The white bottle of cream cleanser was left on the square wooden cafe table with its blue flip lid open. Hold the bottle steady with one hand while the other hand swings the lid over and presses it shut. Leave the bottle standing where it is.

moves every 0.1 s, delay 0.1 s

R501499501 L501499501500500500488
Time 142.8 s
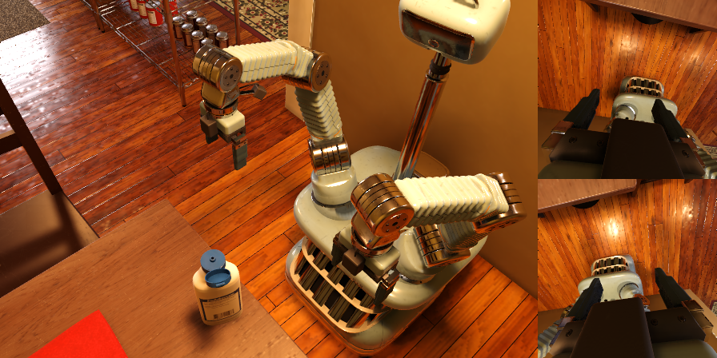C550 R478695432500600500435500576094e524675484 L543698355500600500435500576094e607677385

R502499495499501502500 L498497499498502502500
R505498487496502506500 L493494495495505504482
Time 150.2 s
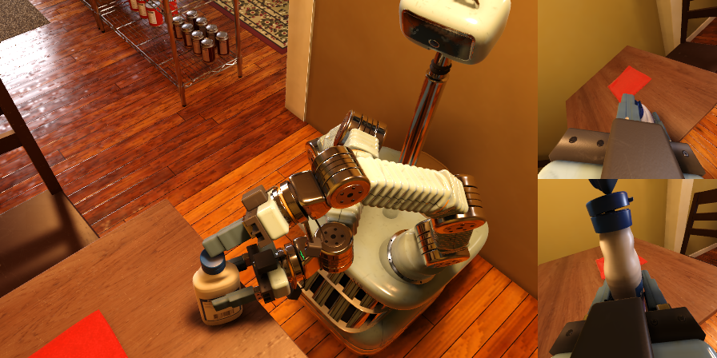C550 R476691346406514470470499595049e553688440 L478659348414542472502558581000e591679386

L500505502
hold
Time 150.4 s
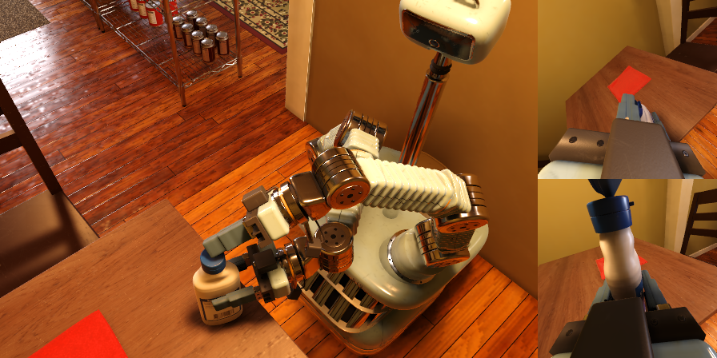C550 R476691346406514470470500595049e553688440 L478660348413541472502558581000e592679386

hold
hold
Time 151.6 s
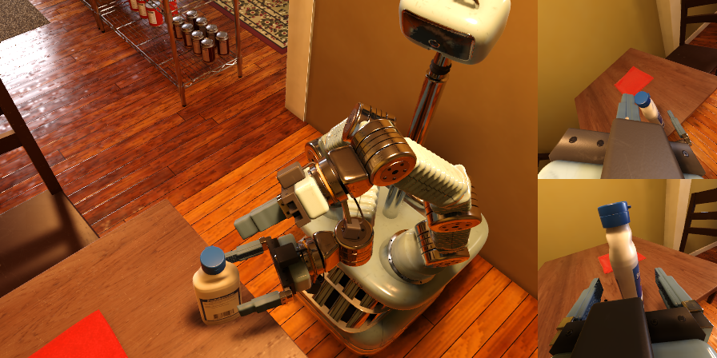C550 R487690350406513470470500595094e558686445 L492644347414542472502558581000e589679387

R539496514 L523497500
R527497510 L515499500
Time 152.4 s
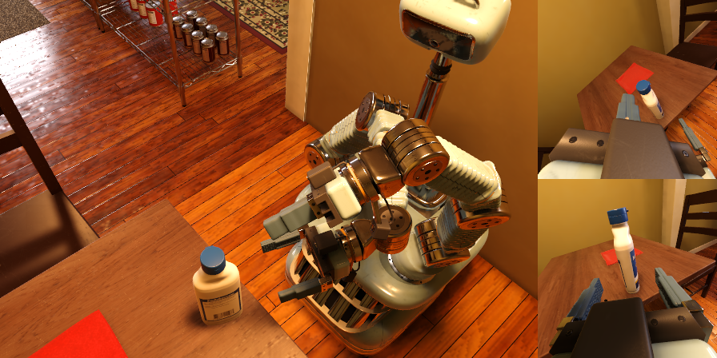C550 R502689354406514470470500595094e566684452 L501644347414542472503558581000e601677387

hold
hold
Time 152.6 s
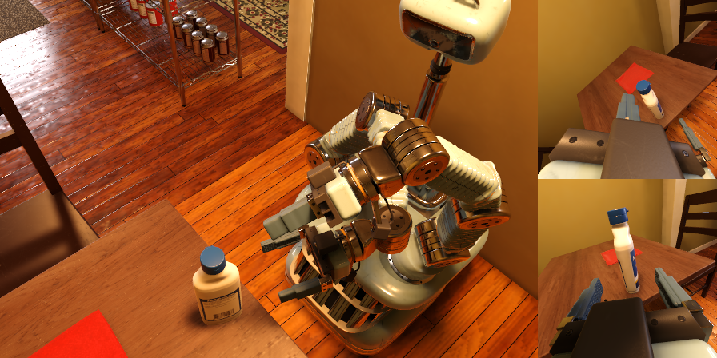C550 R502689354406514470470500595094e566684452 L501644347414542472503558581000e601677387

hold
hold
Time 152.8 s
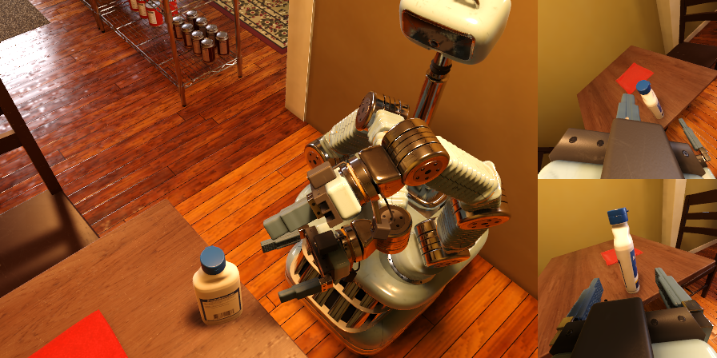C550 R502689354406514470470500595094e566684452 L501644347414542472503558581000e601677387

done
